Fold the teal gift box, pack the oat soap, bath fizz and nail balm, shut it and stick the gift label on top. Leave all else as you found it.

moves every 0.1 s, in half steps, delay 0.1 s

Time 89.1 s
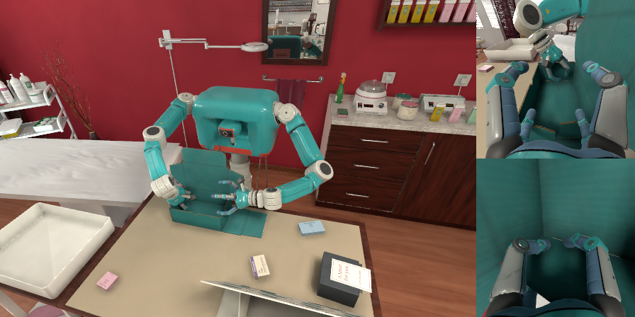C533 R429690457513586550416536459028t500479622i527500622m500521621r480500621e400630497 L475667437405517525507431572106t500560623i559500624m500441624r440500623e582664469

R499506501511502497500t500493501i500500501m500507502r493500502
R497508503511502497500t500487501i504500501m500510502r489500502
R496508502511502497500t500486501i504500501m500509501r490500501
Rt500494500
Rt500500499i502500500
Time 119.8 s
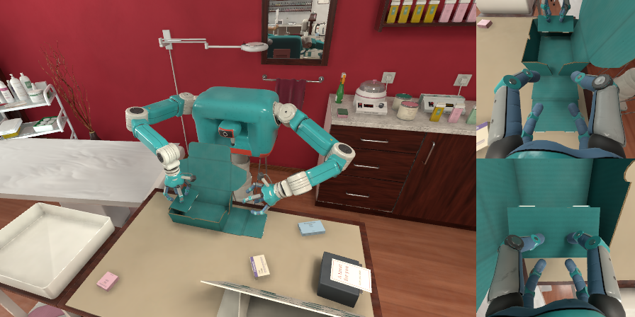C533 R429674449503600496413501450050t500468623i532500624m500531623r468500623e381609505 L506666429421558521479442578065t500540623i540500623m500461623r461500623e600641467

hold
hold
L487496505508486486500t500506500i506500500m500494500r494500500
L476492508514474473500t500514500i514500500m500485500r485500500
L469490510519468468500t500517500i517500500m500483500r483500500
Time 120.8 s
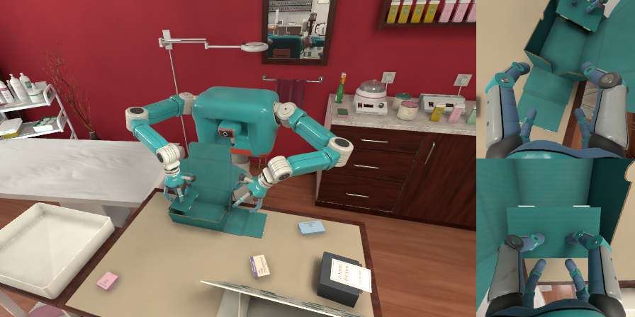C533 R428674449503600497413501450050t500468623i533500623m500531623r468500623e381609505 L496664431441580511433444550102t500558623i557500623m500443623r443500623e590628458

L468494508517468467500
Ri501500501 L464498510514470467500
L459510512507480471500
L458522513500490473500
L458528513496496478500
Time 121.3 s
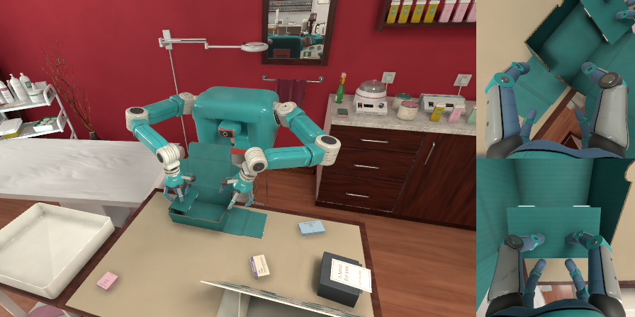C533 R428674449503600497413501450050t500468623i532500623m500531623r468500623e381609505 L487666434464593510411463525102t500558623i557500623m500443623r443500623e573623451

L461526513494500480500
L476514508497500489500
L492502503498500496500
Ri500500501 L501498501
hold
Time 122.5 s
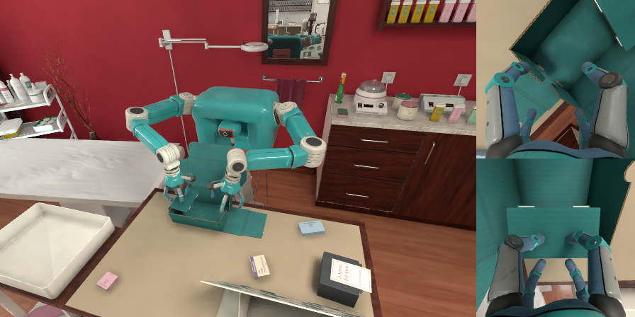C533 R429674449503600496413501450050t500468623i532500623m500531623r468500623e381609505 L481671436475597507407474526102t500558623i557500623m500443623r443500623e564623450

L503520503
L503522503
Ri499500500 L500516503
Ri499500500 L500508503
hold
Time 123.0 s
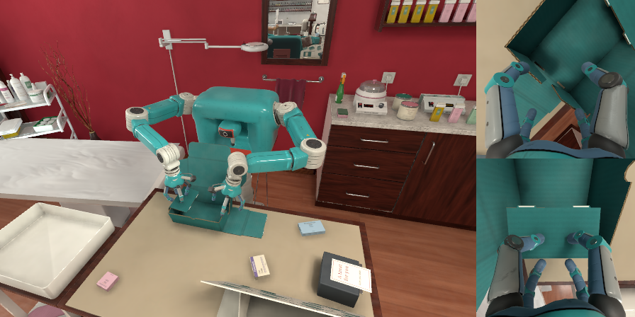C533 R429674449503600496413501450050t500468623i532500623m500531623r468500623e381609505 L481675436475597506407474526102t500558623i558500623m500443623r443500623e565625450

hold
hold
Lt500490500i490500501m500508500r510500501
Lt500486500i487500501m500511500r513500501
Lm500511500
L500506500i488500500m500511500r513500500
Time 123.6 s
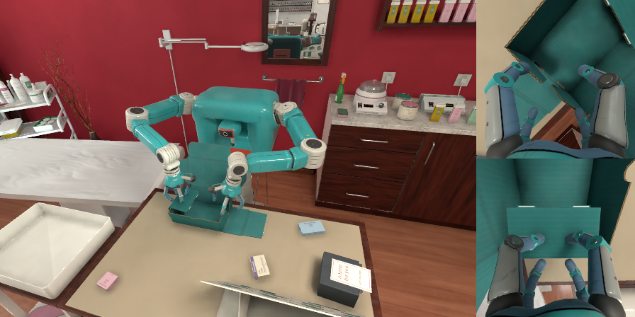C533 R429675449503600497413501450050t500468623i532500623m500531623r468500623e381609505 L481675436475597507407474526083t500547623i553500623m500450623r444500623e565625450

Li488500500m500512500r513500500
Lt500498500i488500500m500506500
Lt500496500i489500500m500505500r513500501
Lt500496500i495500500m500504500r514500501
Lt500496500i496500500
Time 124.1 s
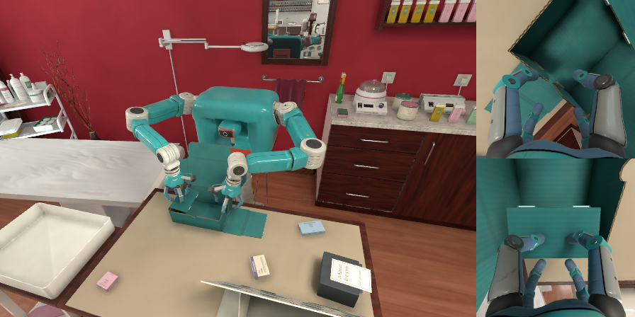C533 R429675449503600497413501450050t500468623i532500623m500531623r468500623e381609505 L481675436475597507407474525065t500541623i538500623m500462623r451500623e565625450

Ri498500500 Lt500495500r512500500
Rt500500501 Lt500496499i494500499m500507498r505500499
Lt500486496i479500494m500520493r519500496
Lt500478492i468500487m500531487r531500490
Lt500502501i506500501m500493502r503500501
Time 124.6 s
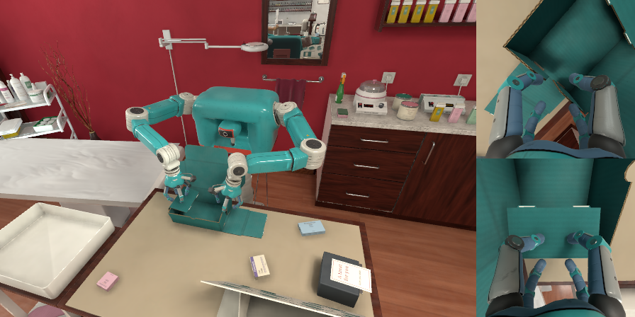C533 R429675449503600497413501450049t500469624i531500623m500531623r468500623e381609505 L481676436475597507407474525030t500525619i519500618m500482618r473500620e565625450

Lt500511504
L500498503
Li509500502r491500502
Rt500499499 L500502503i506500502r490500502
Li506500502r489500502
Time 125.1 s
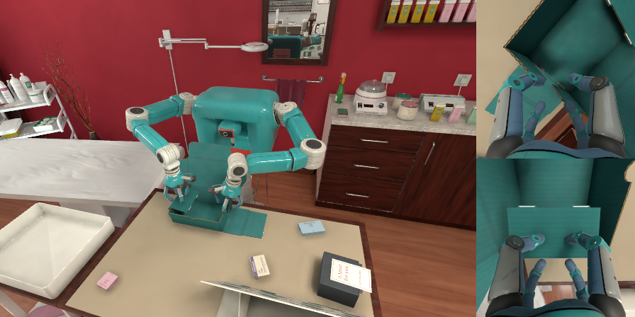C533 R429675449503600497413501450050t500468623i531500623m500531623r468500623e381609505 L481675436475597506407474526057t500536623i532500622m500465623r469500622e565625450

L501504501i507500502r489500503
L501506501i507500502r489500503
Rt500501500 Li508500502r489500503
L502510504r489500503
Ri499500500 Li508500502r488500503
Ri499500500 L502512504i509500501r487500502
Ri499500500 Lr486500502
Ri501500500 L500514503i509500501r485500502
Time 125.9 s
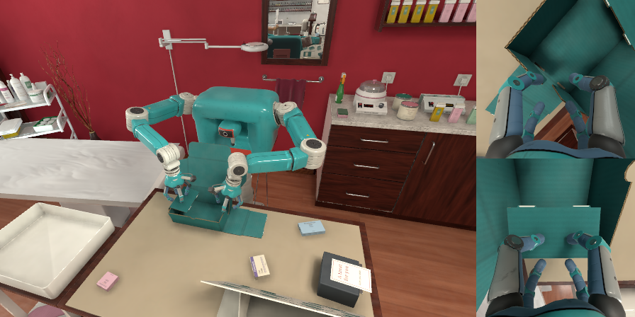C533 R429675449503600497413501450049t500468623i531500623m500531623r468500623e381609505 L481675436475597506407474526058t500536623i534500623m500465623r468500622e565625450

Ri501500500 L500516503i510500502
Ri500500501 Lr484500503
Ri499500500 L503516503i511500502r483500503
Ri499500500 Lr482500503
Li512500502
Li512500502r481500503
Li512500502r481500503
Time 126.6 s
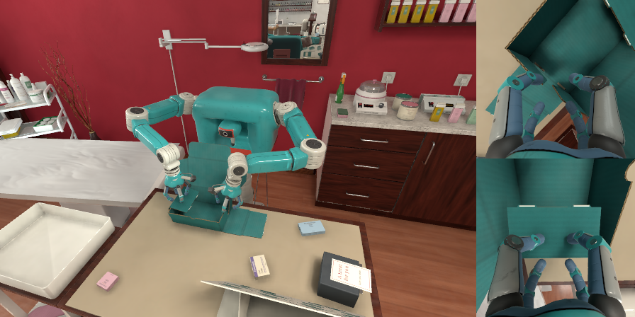C533 R428675449503600497413501450049t500469623i532500623m500531623r468500623e381609505 L481675436475597506407474526058t500536623i535500623m500465623r467500623e565625450

Li512500502r480500502
Lr480500502
Li512500502r479500502
hold
Lr479500502
Lr478500502
Li512500503
Lr477500502
L502516507t500506500i518500502m500494500r471500500
L502508507t500514500i528500499m500486500r461500496
L503502506t500519500i537500496m500481500r452500492
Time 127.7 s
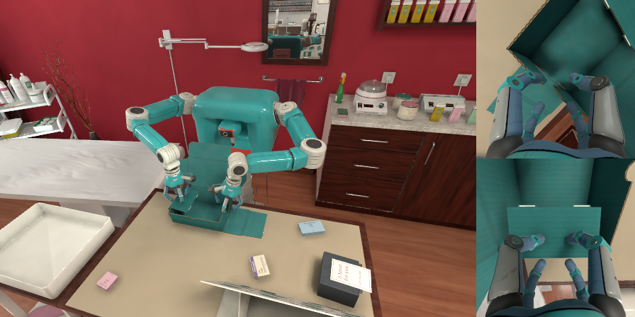C533 R428675449503600497413501450049t500469623i532500623m500531623r468500623e381609505 L481675436475597506407474526064t500539623i537500624m500462623r463500623e565625450

L502500504i536500494r454500490
L500496503i522500494r486500496
L499490501i496500501r515500504
L500492500i485500503r523500506
Li484500503r517500504
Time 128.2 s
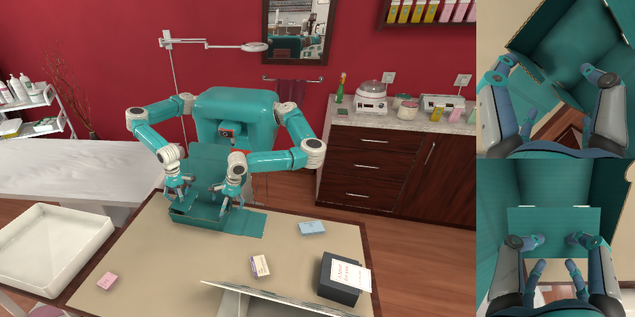C533 R429675449503600497414501450049t500469623i532500623m500531623r468500623e381609505 L481674436475597507407474526097t500556623i566500622m500445623r435500621e565624450

Ri499500501 Li490500502r509500502
Li495500501
hold
Lr501500500
L500500503
L500502503
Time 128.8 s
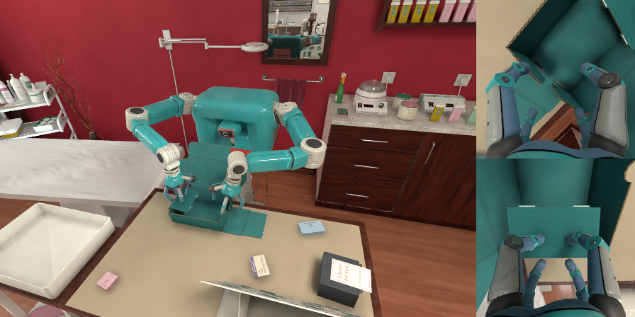C533 R429675449503600497414501450049t500469623i531500624m500531623r468500623e381609505 L481674436475597507407474526098t500556623i556500623m500445623r444500623e565624450

Ri501500500 L501506501
R499498501 L500506500
R499496501 L501508501
R500494500 L500512503
R500494500 L500514503
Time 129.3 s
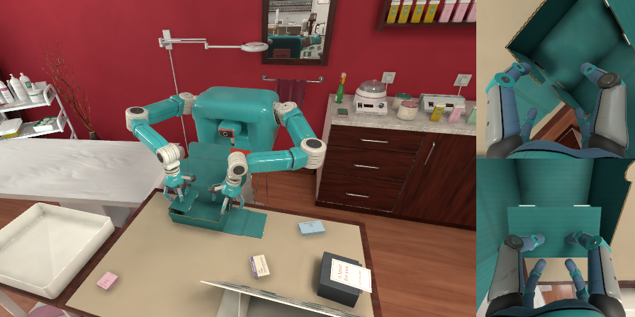C533 R428674449503600497414501450049t500469623i532500623m500531623r468500623e381609505 L481675436475597506407474526098t500556623i556500623m500445623r444500623e565625450

Ri499500500
Lr501500501
hold
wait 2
Lr502500501
R500498503 Li499500501
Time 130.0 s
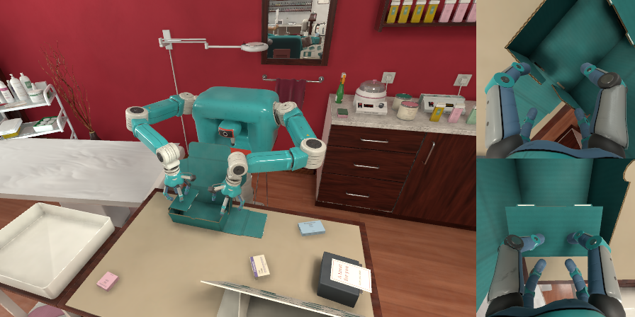C533 R428674449503600497413501450049t500469623i532500623m500531623r468500623e381609505 L481675436475597506407474526098t500556623i556500623m500445623r444500623e565625450

Ri499500499
hold
R500498500
hold
Lt500498500i498500501m500501500r504500501
Lt500495500i495500501m500505500r506500501
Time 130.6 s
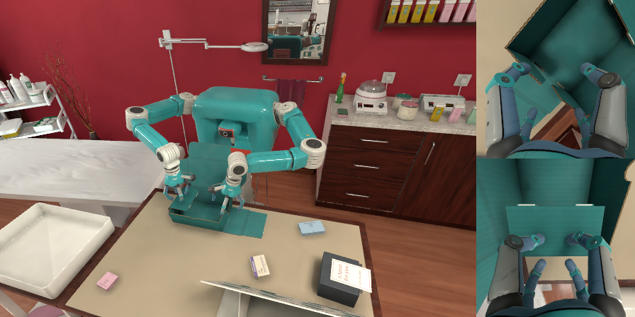C533 R428674449503600497413501450049t500469623i531500622m500531623r468500623e381608506 L481675436475597506407474526098t500556623i556500623m500445623r444500623e565625450

L501516501i495500500r506500500
Lm500505500
R500498500 Lt500498500i494500500m500505500r506500500
L503516503i494500501r507500501
Ri501500501 L503518503t500502500i496500501m500502500r504500501
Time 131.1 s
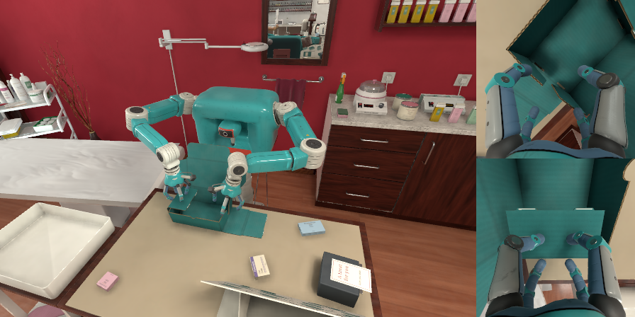C533 R428674449503600497413501450050t500469623i531500622m500531623r468500623e381608506 L481675436475597506407474526086t500551623i552500622m500452623r447500622e565625450

Lt500491500i482500500m500516499r518500500
Lt500477497i466500494m500533492r535500494
Lt500467491i455500484m500543483r545500484
L501510501t500506500i510500501m500487501r490500501
Li527500506
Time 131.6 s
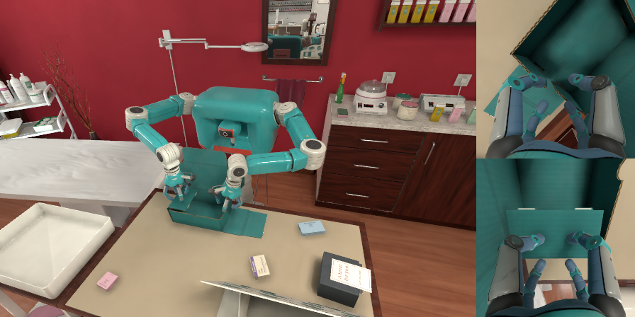C533 R428674449503600497413501450050t500469623i531500623m500532623r468500623e381608506 L481677436475597507407474526025t500525619i516500615m500486614r484500615e565626450

L500498503i529500506m500469507r471500507
Li513500501r474500505
Lt500497500i496500500m500503500r488500505
Lt500490500i495500500m500505500r492500504
Lt500493500i495500500r493500503
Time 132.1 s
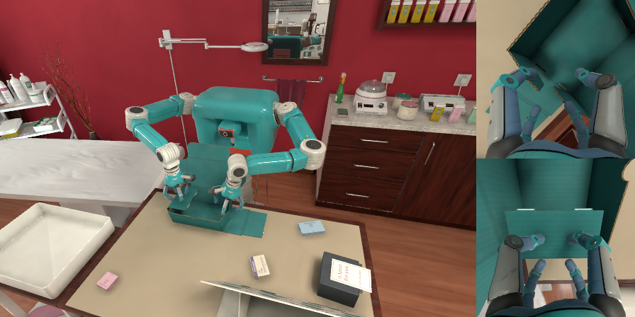C533 R428674449503600497413501450050t500469623i531500623m500532623r468500623e381608506 L481676436475597507407474525070t500542623i542500623m500459623r472500620e565626450

Rr501500500 L502510507t500495500i495500500m500505500
Li498500500m500502500r494500503
L500510506t500492498i489500498m500511498r502500501
L500510506t500485496i479500494m500520494r510500498
Ri501500500 L502510504t500500501i499500500m500501500r488500504
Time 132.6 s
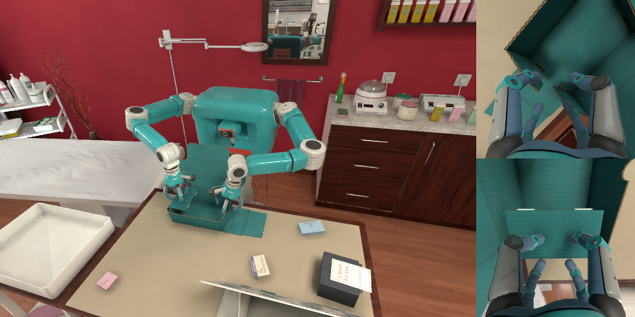C533 R428674449503600497413501450050t500469623i532500623m500532623r468500623e381608506 L481678436475597507407474525046t500530621i530500621m500470621r479500618e565626450

Lt500506502m500494502r482500505
Lr477500506
Lt500503500r476500506
Lr474500506
Lr472500505
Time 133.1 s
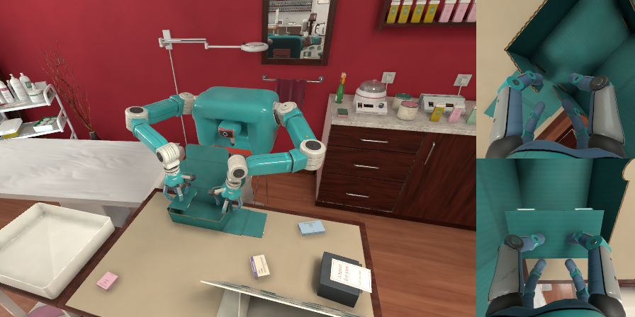C533 R428674449503600497413501450050t500469623i532500623m500532623r468500623e381608506 L481677435475597506407474525058t500536623i535500623m500465623r476500620e565626450

Rr501500501 Lt500502500i502500500m500498500r469500504
L503506511t500510500i511500500m500489500r457500501
L503502514t500518500i518500500m500482500r446500496
L505500515t500515500r443500493
L503494511r458500489
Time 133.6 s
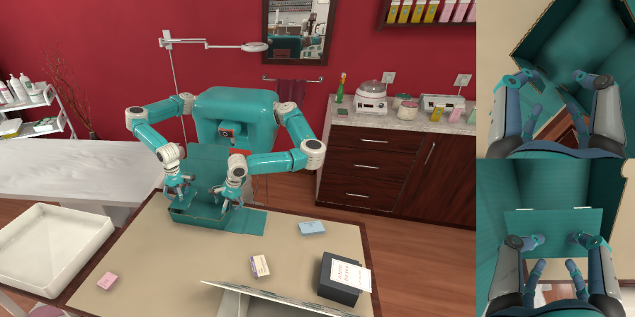C533 R428673449503600497414501450050t500469623i532500623m500532623r468500624e381608506 L481676436475597507407474525083t500549623i547500623m500453623r447500623e565625450

Rr501500499 L502496513r475500491
L503484508499500501500i502500500r509500503
L505474507502500507500r526500509
L506468503503500514500r527500508
Ri500500501r501500500 L507468495505500524500r519500504
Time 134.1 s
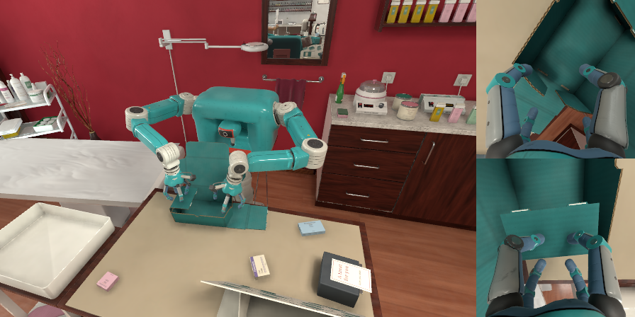C533 R428673449503600497414501450050t500469623i532500623m500532623r468500623e381608506 L482672438471595508408469525094t500554623i553500623m500447623r437500622e568624450

L510472493508500532500
L510482493511500538500
L507496495512500541500
L507502498510500539500
L507504498510500539500
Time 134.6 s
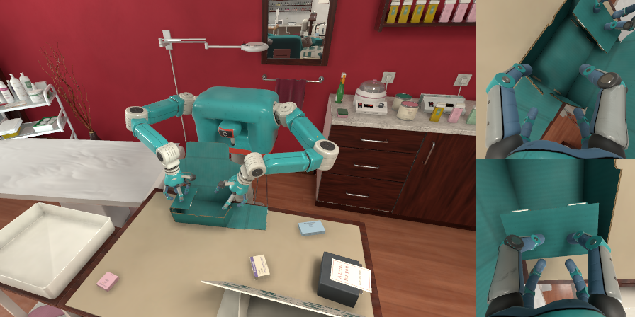C533 R428673449503600497413501450050t500469623i532500623m500532623r468500623e381608506 L483668437444581516422441521094t500554623i554500623m500447623r446500623e582633455

L507504498510500539500
L508506497510500539500
Rr501500499 L506506497510500539500
L504504498512500541500
L504504498512500541500
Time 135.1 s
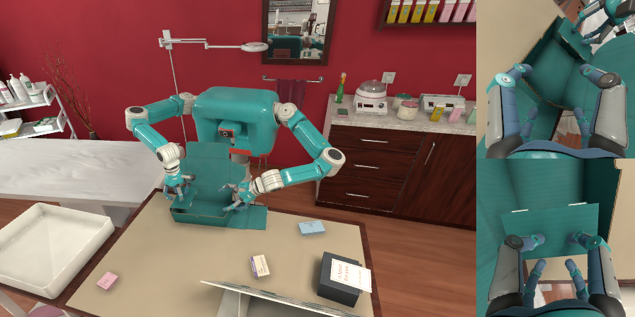C533 R428673449503600497413501450050t500469623i532500623m500532623r469500623e381608506 L484669436416550523452413513094t500554623i554500623m500447623r446500623e590648463

L506506500511500538500
L506506500511500538500
Ri501500500 L504504498510500539500
Rr500500501 L503502500505500527500
L501500501502500510500
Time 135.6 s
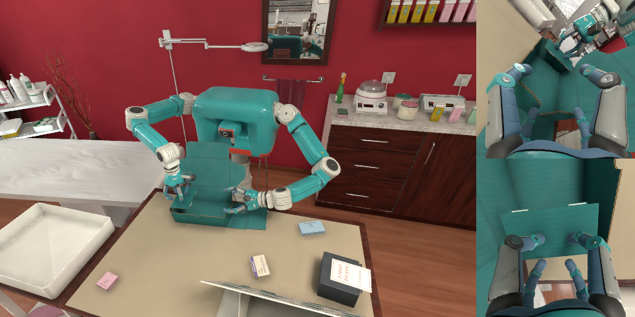C533 R428673449503600497413501450050t500469623i532500623m500532623r469500623e381608506 L485670435405518526483402505094t500554623i554500623m500447623r446500623e588664472

hold
hold
Lm500515500
Lm500513502
Lm500510502
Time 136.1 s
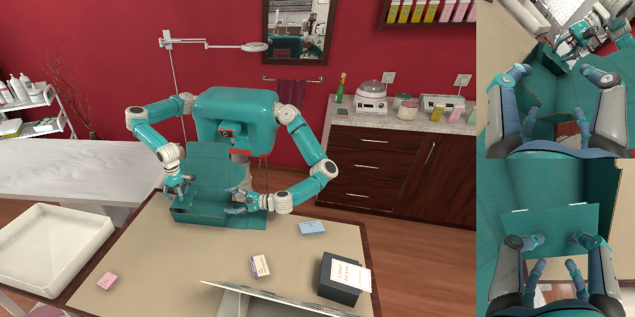C533 R428673449503600497414501450050t500469623i532500623m500532623r469500623e381608506 L485670435405518526483402505083t500554623i554500623m500457624r446500623e588664472

Lm500517497
Rr499500500 Lm500517497
Lm500517496
Lm500516494
Lm500516493
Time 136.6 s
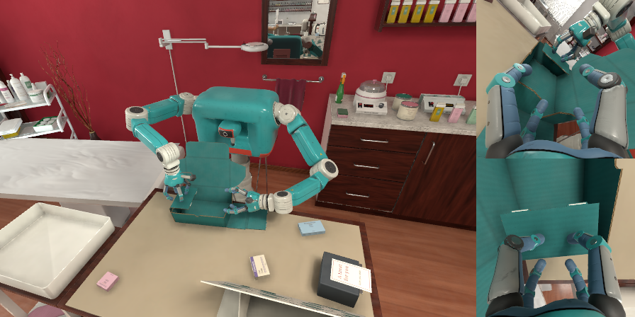C533 R428673449503600497413501450050t500469623i532500623m500532623r468500623e381608506 L485670435405518526483402505060t500554623i554500623m500480619r446500623e588664472

Lm500515492
Lm500514491
Rr501500500 Lm500513490
Lm500512490
L499498504500498500500m500511489
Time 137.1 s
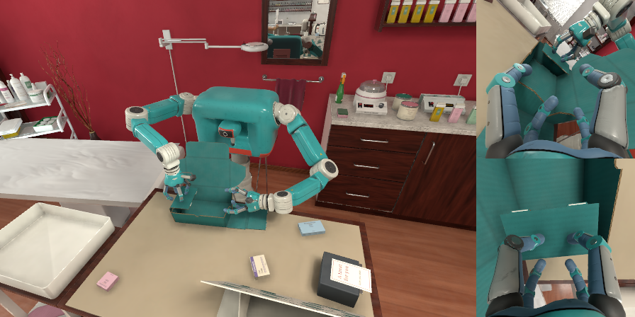C533 R428673449503600497413501450050t500469623i532500623m500532623r468500623e381608506 L485670435405518526483402505040t500554623i554500623m500501605r446500623e588664472

L492502517500492497500m500510488
L486504533498486496500m500509488
L484508537498486496500m500508487
L486514533500488497500m500507487
L492520517501492499500m500506488
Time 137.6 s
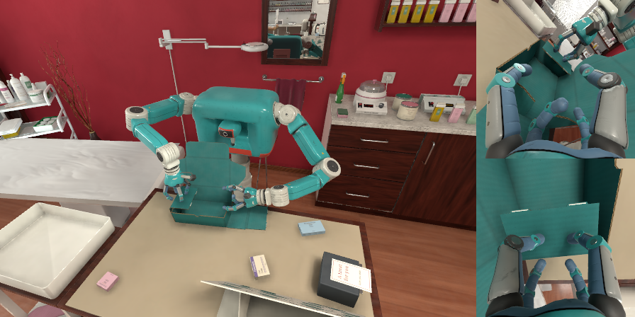C533 R428673449503600497413501450050t500469623i532500623m500532623r468500623e381608506 L482674442403521515479402503027t500554623i554500623m500513586r446500623e593665475

Ri500500501 L497524506m500505491
L499524501
Rr501500499 L500520503
L501512501
Li499500500
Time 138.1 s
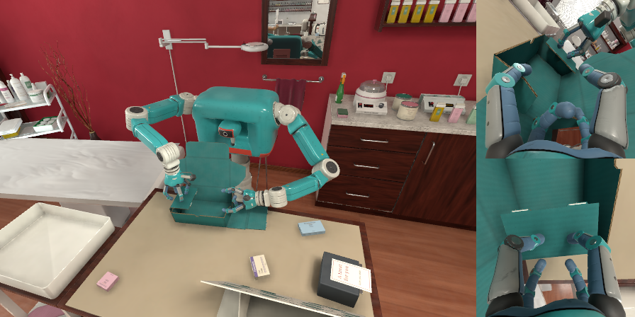C533 R428673449503600497413501450050t500469623i532500624m500532623r469500623e381608506 L481677442403520515480402503024t500554623i554500623m500517579r446500623e592667477

Rr499500500 L501510501
hold
L501512501
L501516501r501500500
L501520501
Ri499500499 L501522501
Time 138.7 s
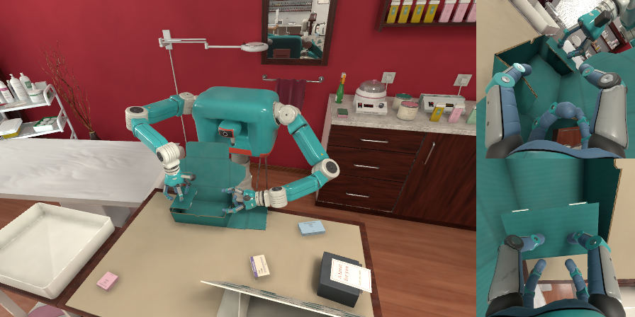C533 R428673449503600496413501450050t500469623i532500624m500532623r468500623e381608506 L481677442403520515480402503023t500554623i554500623m500517579r446500623e592667477

L501524501
hold
hold
Li491500501r510500501
Li484500500r516500500
L501524501500500497500
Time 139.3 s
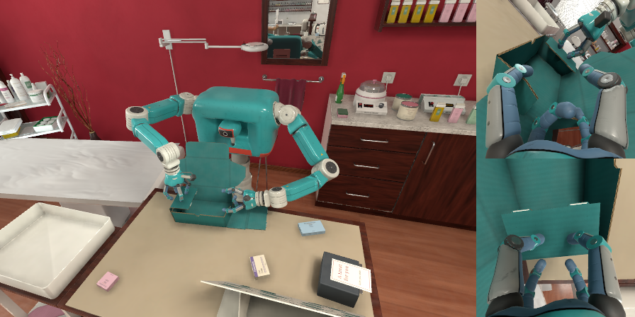C533 R428674450503600497413501450050t500469623i532500623m500532623r468500623e381608506 L481678442403520515480402503023t500554623i546500623m500517579r453500623e592668477

Li491500500
Rr500500501 Li494500500
Li493500500
Li493500499r499500501
Rr501500500
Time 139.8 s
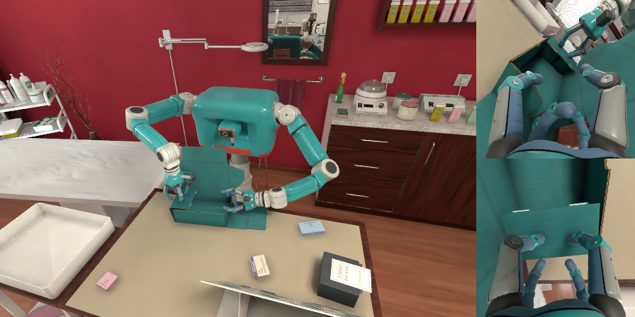C533 R428674449502600497413501450050t500469623i531500623m500532623r467500623e381608506 L482678442403520514480402503023t500554623i532500622m500517579r464500622e592668477

hold
hold
R493500502501494493500t500497500i503500500m500503500r499500500
R487502505501486484500t500492500i508500500m500508500r492500500
R485502505498486479500r491500500
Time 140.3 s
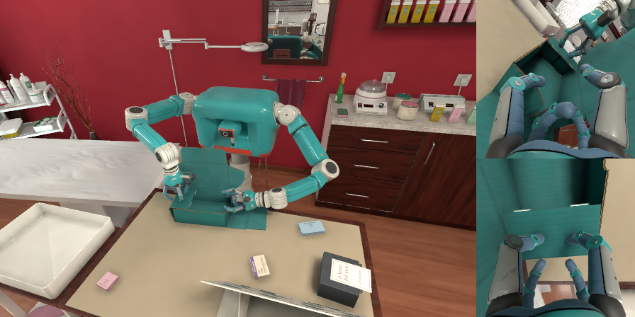C533 R427674450508600498416505446056t500465623i534500623m500534623r466500623e378610507 L482678442403520514480402502023t500554623i529500622m500517579r465500623e592668477

R487504505498488476500r491500499 L502516504
R494504503497494470500r496500499
R499508501494498468500r499500500
R506512500496500472500r502500500
R517518499499500480500m500502501
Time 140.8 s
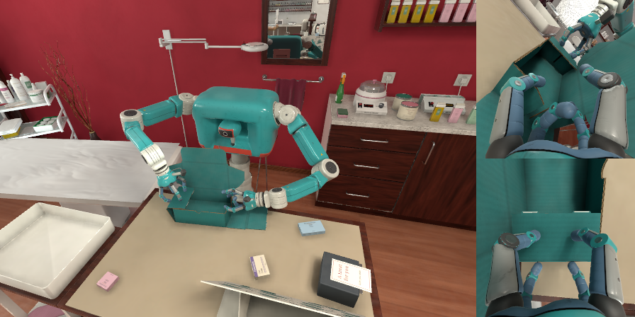C533 R426674450532594494423522441064t500461623i539500623m500538621r459500623e370616514 L482678442403520514480402503023t500554623i529500622m500517579r465500623e592668477

R527524498504500496500m500503502
R528532502507498510500
R523538505511498524500m500508505
R514544508513500531500m500510506
R510548510514500535500m500513507
